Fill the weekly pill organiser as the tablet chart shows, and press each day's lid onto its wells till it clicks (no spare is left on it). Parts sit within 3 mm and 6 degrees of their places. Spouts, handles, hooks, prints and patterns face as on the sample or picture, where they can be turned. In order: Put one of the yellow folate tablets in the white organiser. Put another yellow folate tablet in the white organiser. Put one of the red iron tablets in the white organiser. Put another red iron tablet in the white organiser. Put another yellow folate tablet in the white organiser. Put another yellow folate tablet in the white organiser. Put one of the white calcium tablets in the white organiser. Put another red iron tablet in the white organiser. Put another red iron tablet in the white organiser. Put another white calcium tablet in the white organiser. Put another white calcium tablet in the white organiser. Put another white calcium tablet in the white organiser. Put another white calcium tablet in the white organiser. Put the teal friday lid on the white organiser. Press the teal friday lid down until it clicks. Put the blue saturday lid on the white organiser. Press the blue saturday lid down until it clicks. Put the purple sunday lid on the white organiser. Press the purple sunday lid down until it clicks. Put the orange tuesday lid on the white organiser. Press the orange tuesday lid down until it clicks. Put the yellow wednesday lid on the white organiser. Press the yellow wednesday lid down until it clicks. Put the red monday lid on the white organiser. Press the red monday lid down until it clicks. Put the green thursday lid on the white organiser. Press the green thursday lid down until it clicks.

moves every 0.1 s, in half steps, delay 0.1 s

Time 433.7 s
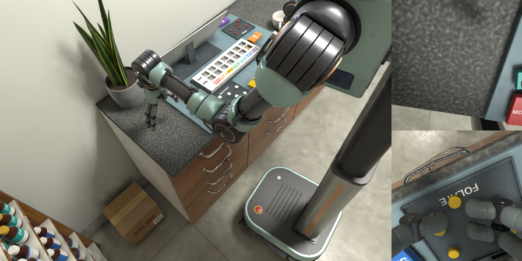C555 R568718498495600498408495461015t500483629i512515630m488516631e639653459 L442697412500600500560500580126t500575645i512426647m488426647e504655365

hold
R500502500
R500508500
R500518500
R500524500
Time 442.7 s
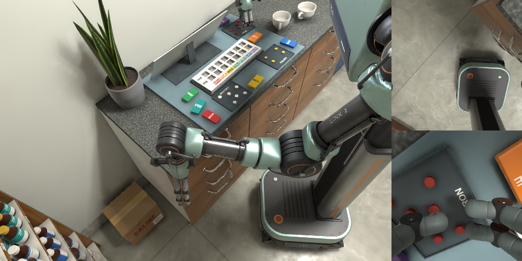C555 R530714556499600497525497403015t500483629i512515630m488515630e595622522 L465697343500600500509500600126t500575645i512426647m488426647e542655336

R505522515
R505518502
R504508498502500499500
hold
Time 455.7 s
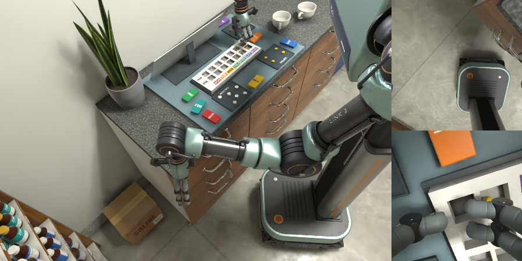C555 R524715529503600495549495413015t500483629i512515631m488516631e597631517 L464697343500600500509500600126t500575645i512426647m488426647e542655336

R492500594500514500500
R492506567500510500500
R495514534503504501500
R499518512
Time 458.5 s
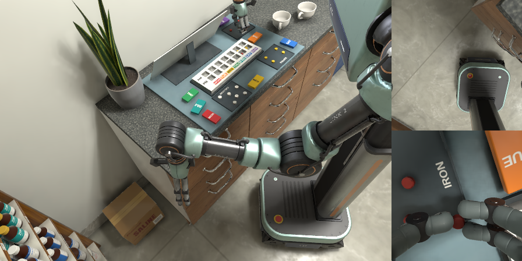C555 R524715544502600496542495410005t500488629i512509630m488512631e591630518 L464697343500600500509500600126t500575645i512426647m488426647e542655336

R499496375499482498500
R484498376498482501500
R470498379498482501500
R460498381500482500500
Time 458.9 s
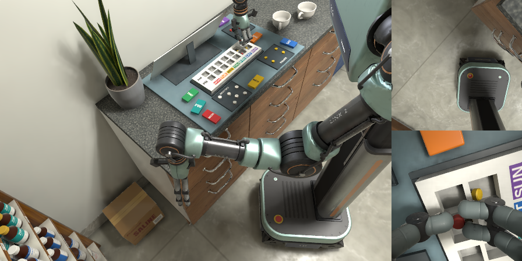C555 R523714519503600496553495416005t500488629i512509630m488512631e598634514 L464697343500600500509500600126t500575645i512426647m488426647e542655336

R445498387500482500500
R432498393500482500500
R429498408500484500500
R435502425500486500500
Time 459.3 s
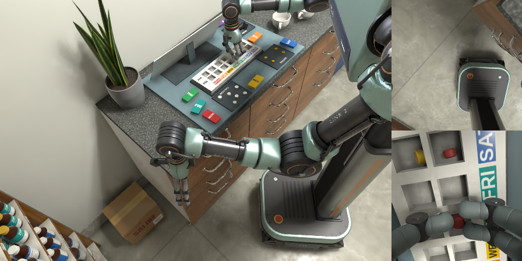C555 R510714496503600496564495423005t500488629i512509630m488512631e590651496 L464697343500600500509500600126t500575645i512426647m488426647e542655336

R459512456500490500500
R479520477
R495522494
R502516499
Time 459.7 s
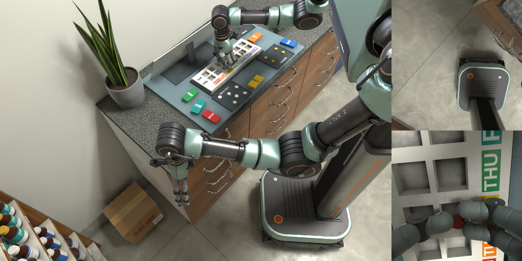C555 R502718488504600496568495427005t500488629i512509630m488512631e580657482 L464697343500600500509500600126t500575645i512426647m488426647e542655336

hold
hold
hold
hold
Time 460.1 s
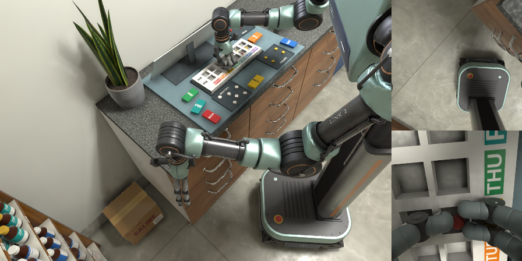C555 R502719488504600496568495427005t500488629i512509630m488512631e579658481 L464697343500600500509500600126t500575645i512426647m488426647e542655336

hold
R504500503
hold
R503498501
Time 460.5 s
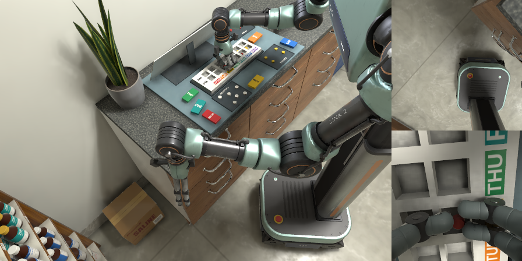C555 R502719488503600496568495427005t500489629i512509630m488512631e579658481 L464697343500600500509500600126t500575645i512426647m488426647e542655336

hold
hold
R500498500
R498498501
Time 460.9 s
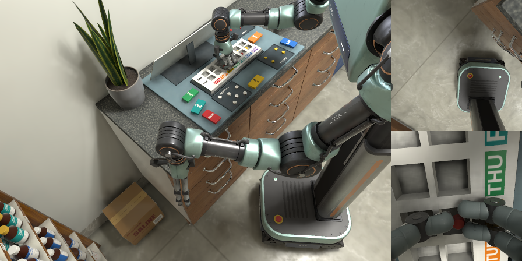C555 R502719488504600496568495427005t500488629i512509630m488512631e579658481 L464697343500600500509500600126t500575645i512426647m488426647e542655336

hold
Rm500497499
R502498499500498500500t500501500m500499500
R502498499500496500500t500499500i500501500m500501500
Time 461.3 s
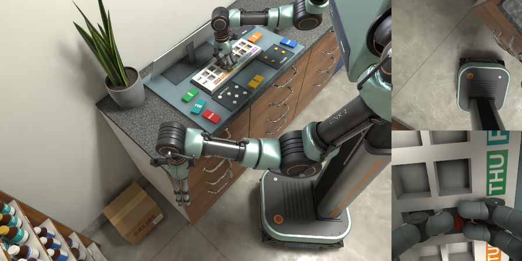C555 R502719489504600496568495427005t500489629i512509630m488512631e579658481 L464697343500600500509500600126t500575645i512426647m488426647e542655336

Rt500497500i500503500m500502500
Rt500499500i500501500m500500499
R502494499t500498500i500502500m500501500
R504488498t500496500i500503500m500503500
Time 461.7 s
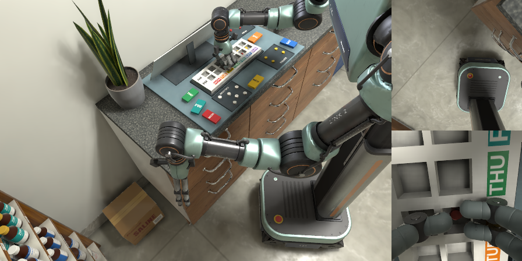C555 R502719488504600496569495428008t500487629i512511630m488513631e579658481 L464697343500600500509500600126t500575645i512426647m488426647e542655336

R511478499500498500500i500504500
R523472502500496500500m500502500
R553478502500492500500i500503501
R585488504500486500500
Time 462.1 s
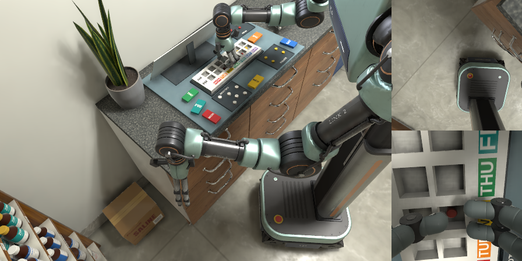C555 R505715489504600496571495429015t500484629i512514630m488516631e581657483 L464697343500600500509500600126t500575645i512426647m488426647e542655336

R615496504500480500500
R629498506500478500500t500500501
R636498507500476500500
R639498508499476498500
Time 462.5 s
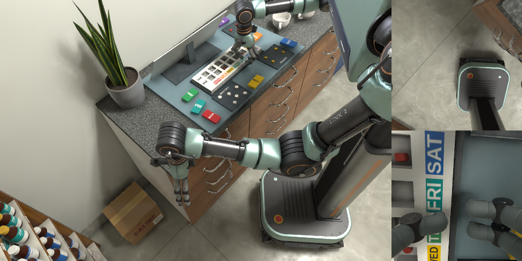C555 R528714490504600498580496440016t500483629i512516631m488516631e602650494 L465697343500600500509500600126t500575645i512426647m488426647e542655336

R623498504497478499500
R606502505497482499500
R575508502499486498500
R543514501499492498500
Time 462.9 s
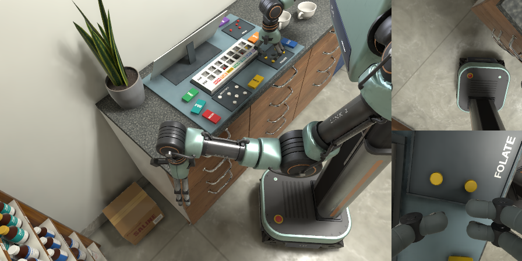C555 R552715492505600498588495452016t500483630i512516631m488516631e618626513 L465697343500600500509500600126t500575645i512426647m488426647e542655336

R517516498
R508516498
R503508496
hold
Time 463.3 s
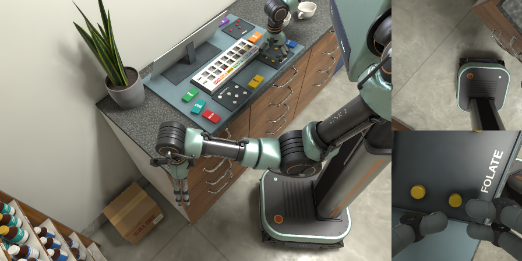C555 R555718491505600497589494454016t500483630i512516631m488516631e621624513 L464697343500600500509500600126t500575645i512426647m488426647e542655336

R502498499
hold
R502500499
R502502499
R502508499
R502518499501500502500
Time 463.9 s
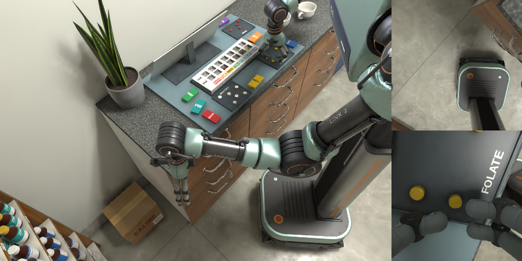C555 R555719492505600497589494454016t500483630i512516631m488516631e622625512 L464697343500600500509500600126t500575645i512426647m488426647e542655336

R502524499
R502522499
R501512497t500504500i500496500m500495500
R502504499t500505500i500495500
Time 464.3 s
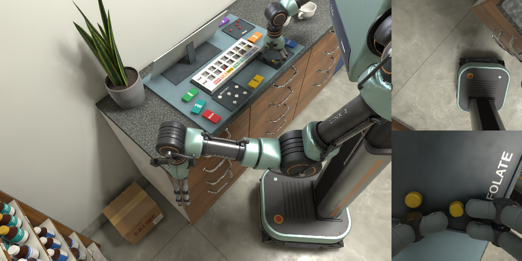C555 R555723492504600497589495454016t500483630i512516631m488516631e623630507 L464697343500600500509500600126t500575645i512426647m488426647e542655336

Ri500495500m500495500
Rt500501499i500499499m500498499
Rt500501498i500499498
Rt500503498i500497499m500499499
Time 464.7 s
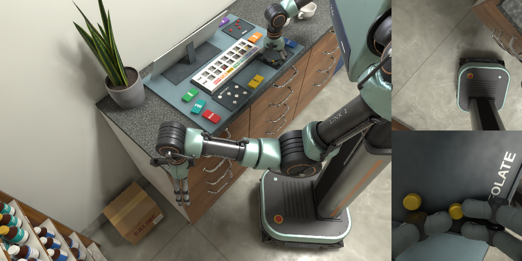C555 R555724492504600498589495454008t500487630i512512631m488511631e624631506 L464697343500600500509500600126t500575645i512426647m488426647e542655336

Ri500497499m500499499
R503492496t500502499
R501482497
R500466500m500499500
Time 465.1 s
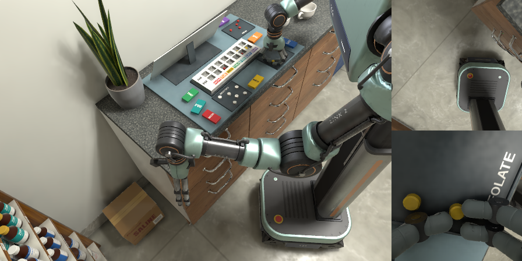C555 R555723492504600498589495454007t500488629i512513631m488510630e624631506 L464697343500600500509500600126t500575645i512426647m488426647e542655336

R496456502500504500500
R477458503500514500500
R449470506500528500500
R414484512501548502500
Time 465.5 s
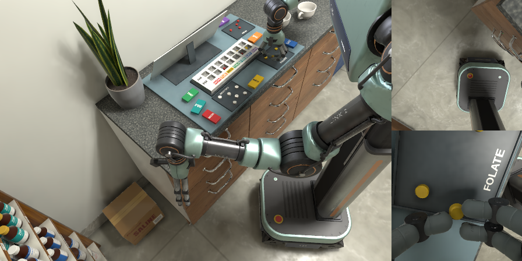C555 R553716492504600498587495451007t500487629i512513631m488510630e620624514 L464697343500600500509500600126t500575645i512426647m488426647e542655336

R390494518501562502500
R375496519500570500500
R367498521500572500500
R369498520500572500500
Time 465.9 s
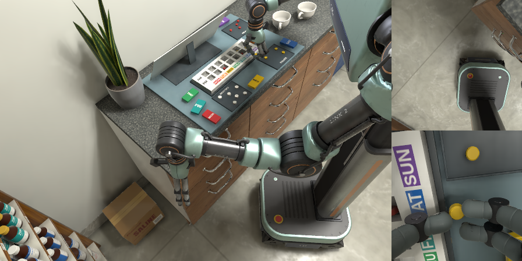C555 R529714496503600496555495417006t500487629i512513631m488509630e602645502 L464697343500600500509500600126t500575645i512426647m488426647e542655336

R378498520501568502500
R398498516501558502500
R423502512501544502500
R454514508501526502500
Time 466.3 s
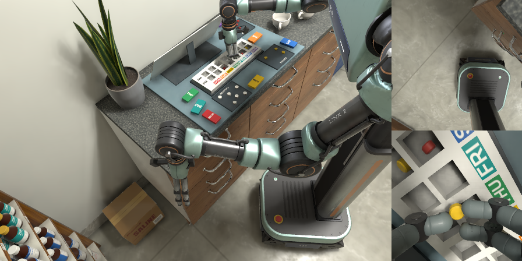C555 R507715500501600495517495402006t500487629i512513631m488509630e586651495 L464697343500600500509500600126t500575645i512426647m488426647e542655336

R483522502
R500518500501502502500
R503510501
hold
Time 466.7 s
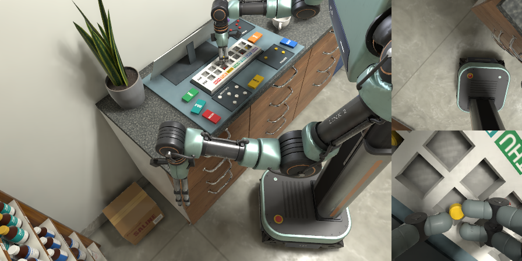C555 R501718501500600495505495400006t500487629i512513631m488509630e579653491 L464697343500600500509500600126t500575645i512426647m488426647e542655336

hold
hold
R501498497500498500500t500502499
R502498499500496500500t500501500i500499500
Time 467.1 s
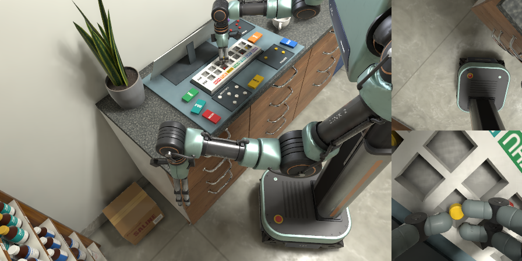C555 R500719501500600495505495400006t500487629i512513631m488509630e579653491 L464697343500600500509500600126t500575645i512426647m488426647e542655336

Rt500499500i500501500
R502496499m500501500
R504492498t500498500i500502500m500502500
R504488498t500496500i500503500m500505500
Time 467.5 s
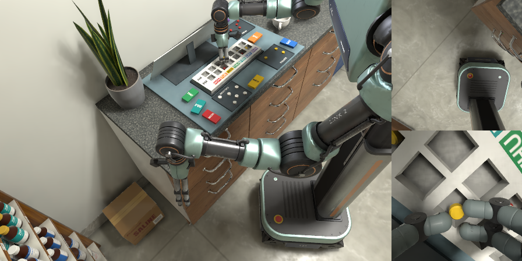C555 R500719501500600495507495400008t500487629i512513631m488510630e579653491 L464697343500600500509500600126t500575645i512426647m488426647e542655336

R511480499m500505501
R521474498500498500500m500504501
R553478498500496500500
R584488498500492500500
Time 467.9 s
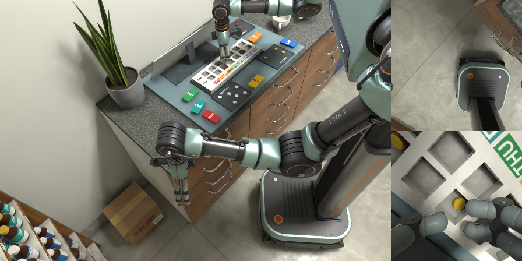C555 R502716501500600495507495400015t500483629i512516631m488514630e581652493 L464697343500600500509500600126t500575645i512426647m488426647e542655336

R616494499500490500500m500501500
R630496499500488500500
R635498496499488498500
R632500495499488498500
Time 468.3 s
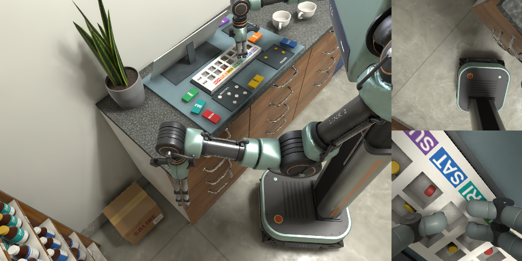C555 R523714501500600496514496401016t500483629i512516631m488516630e602642505 L465697343500600500509500600126t500575645i512426647m488426647e542655336

R612500495499490498500
R591502494499492498500
R559510497
R530516498
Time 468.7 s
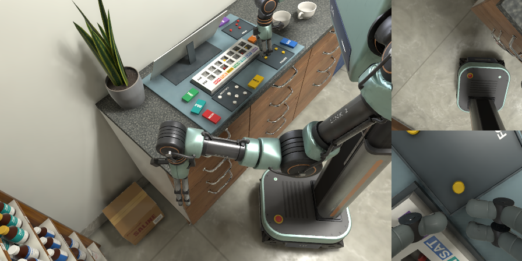C555 R547715500501600496521495402016t500483629i512516631m488516630e613617521 L465697343500600500509500600126t500575645i512426647m488426647e542655336

R513516498
R505512497500498500500
hold
hold
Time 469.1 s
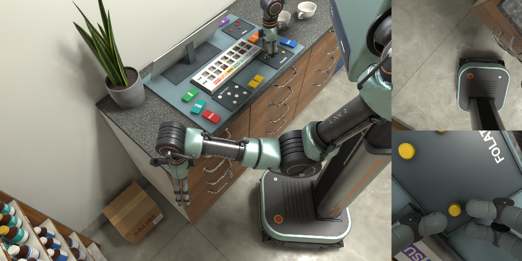C555 R550718500501600495522495403016t500483629i512516631m488516630e615617520 L464697343500600500509500600126t500575645i512426647m488426647e542655336

hold
R502502499
R502508499
R503518501
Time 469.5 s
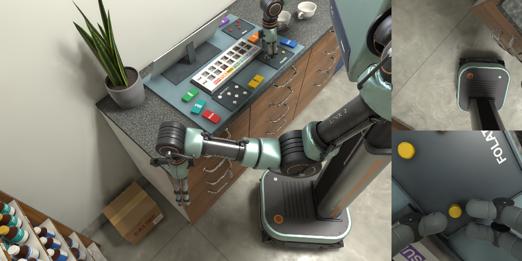C555 R550719500501600495523495403016t500483629i512516631m488516630e616619519 L464697343500600500509500600126t500575645i512426647m488426647e542655336

R502524499
R502522499
R501512497t500504500i500495500m500496500
R502504499t500505500m500495500
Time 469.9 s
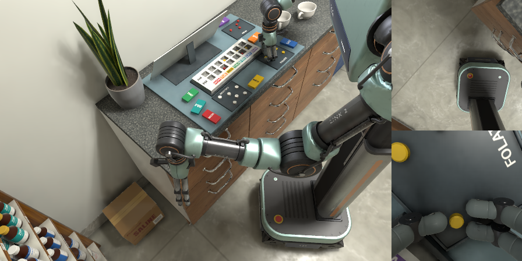C555 R551723500501600495522495403016t500483629i512516631m488516630e618625514 L464697343500600500509500600126t500575645i512426647m488426647e542655336

Rt500505500i500495500m500495500
Rt500500499i500499499m500499499
Rt500501499i500499499m500499499
hold
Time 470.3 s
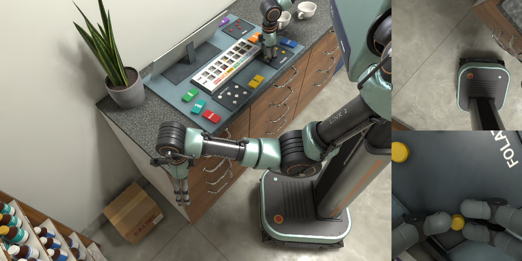C555 R550724500501600495523495403008t500486629i512511630m488512630e618626513 L464697343500600500509500600126t500575645i512426647m488426647e542655336

Rt500502499i500498499m500498499
hold
hold
R501492497
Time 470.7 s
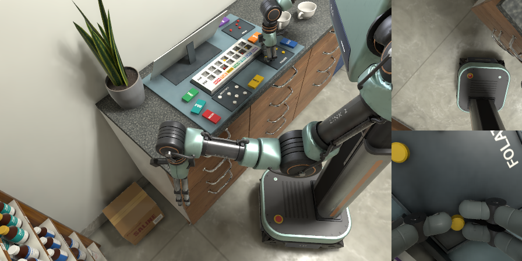C555 R551724500501600495523495403007t500487629i512510630m488512630e618626513 L464697343500600500509500600126t500575645i512426647m488426647e542655336

R502482499
R500466500
R495454498500502500500
R475458490500506500500
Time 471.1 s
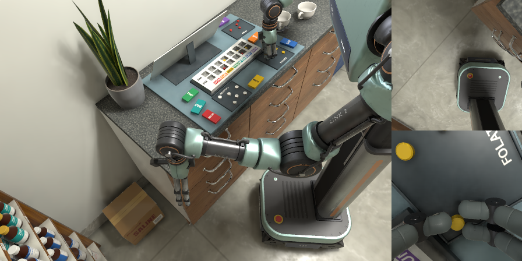C555 R550719500501600495522495403007t500487629i512510629m488512630e617622517 L464697343500600500509500600126t500575645i512426647m488426647e542655336

R451470487500508500500
R418484481500514500500
R395492475500518500500
R381498469500520500500
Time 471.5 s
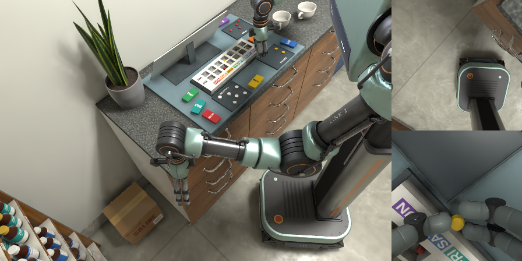C555 R538714498501600495514495401007t500487629i512510629m488512630e613627515 L464697343500600500509500600126t500575645i512426647m488426647e542655336

R374498468501520502500
R371498467503520501500
R369498468503520501500
R376496469500520500500
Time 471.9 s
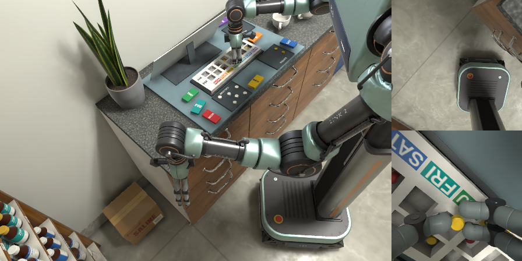C555 R511715491501600495500495400007t500487629i512510629m488512630e594652493 L464697343500600500509500600126t500575645i512426647m488426647e542655336

R389498471501518502500
R420504480501514502500
R451512487501510502500
R479518495
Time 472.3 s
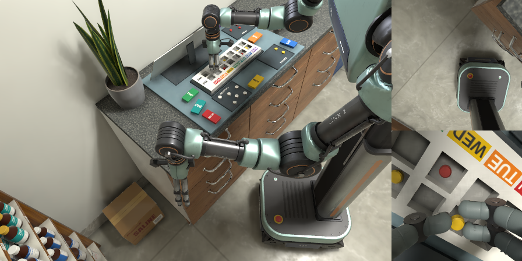C555 R491716486500600495489495401007t500487629i512510629m488512630e571657479 L464697343500600500509500600126t500575645i512426647m488426647e542655336

R495520498
R503514501
hold
R502500499t500502500
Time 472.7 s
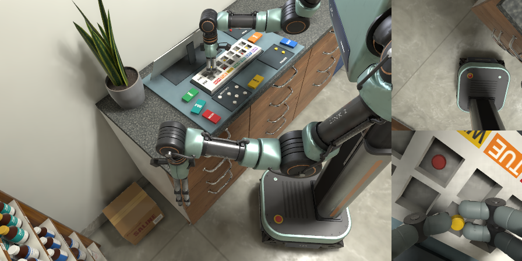C555 R489719486500600495487495401007t500487629i512510629m488512630e568657477 L465697343500600500509500600126t500575645i512426647m488426647e542655336

hold
Rm500497499
hold
Rt500502499
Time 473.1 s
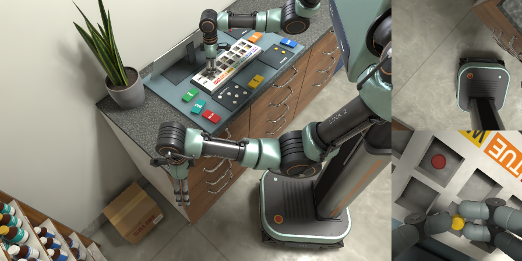C555 R489719486499600495487495401007t500487629i512510629m488512630e568657477 L464697343500600500509500600126t500575645i512426647m488426647e542655336

Rt500501499m500498499
R503498501500498500500t500501500m500499500
R503498501500496500500t500499500i500501500m500501500
Rt500497500i500503500m500503500
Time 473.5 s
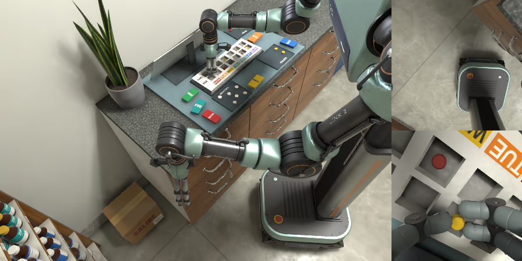C555 R489719486500600495488495401007t500487629i512510629m488512631e568657477 L464697343500600500509500600126t500575645i512426647m488426647e542655336

Rt500499500i500501500m500501500
R502494499t500498500i500502500m500502500
R503486496t500496500i500503500m500503500
R507476492i500505501
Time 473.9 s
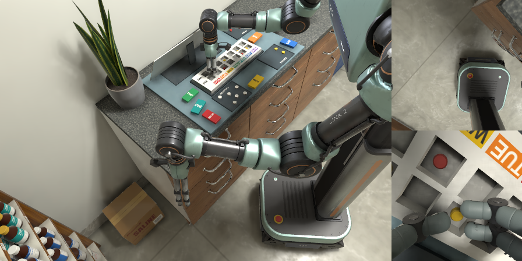C555 R489719486500600495489495401010t500485629i512512629m488514631e568657477 L464697343500600500509500600126t500575645i512426647m488426647e542655336

R519474479500496500500
R539480453500492500500
R558490430500488500500
R576496407500486500500
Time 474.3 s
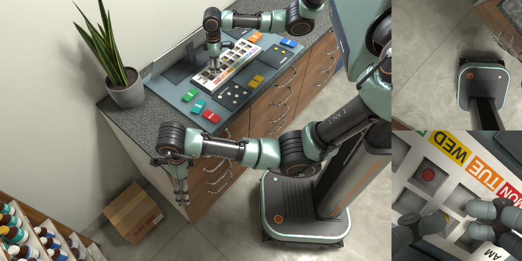C555 R494715480500600495493495400017t500482629i512516630m488517631e572658476 L464697343500600500509500600126t500575645i512426647m488426647e542655336

R581498403500484500500
R570500413500486500500
R551504438500490500500
R527516466499494498500
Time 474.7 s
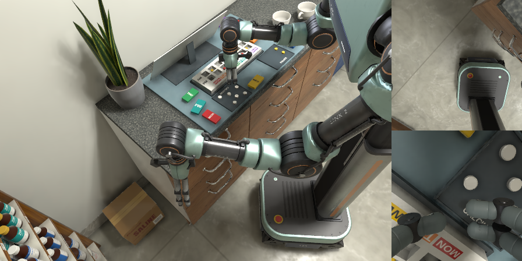C555 R508714462500600495503495400017t500482629i512516630m488517631e586663461 L465697343500600500509500600126t500575645i512426647m488426647e542655336

R513522486
R504518498
R503510501
hold
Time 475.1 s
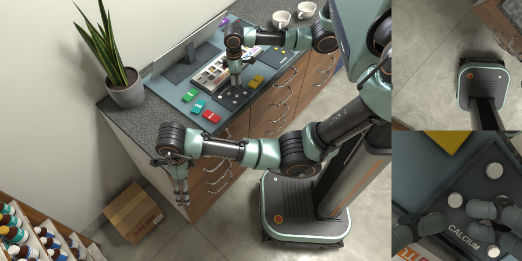C555 R511718459501600495505495400017t500482629i512516630m488517631e590663455 L464697343500600500509500600126t500575645i512426647m488426647e542655336

hold
hold
hold
R502502499
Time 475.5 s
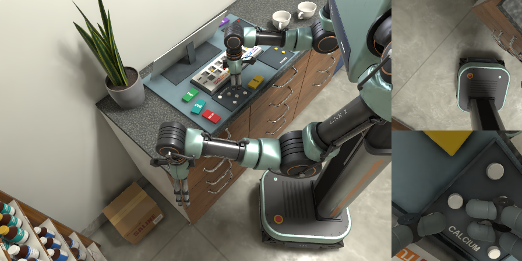C555 R511718459501600495505495400017t500482629i512516630m488517631e590663456 L464697343500600500509500600126t500575645i512426647m488426647e542655336

R502508499
R502518499501500502500
R502524499
R504520498
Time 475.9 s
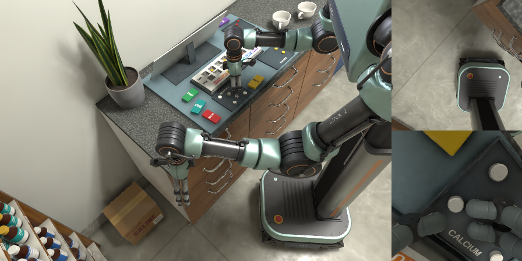C555 R511721459500600495505495400017t500482629i512516630m488517631e590663455 L464697343500600500509500600126t500575645i512426647m488426647e542655336

R502512499t500505501i500496501m500496500
Rm500495500
Rt500505500i500496500m500495500
Rt500501499i500499499m500499499
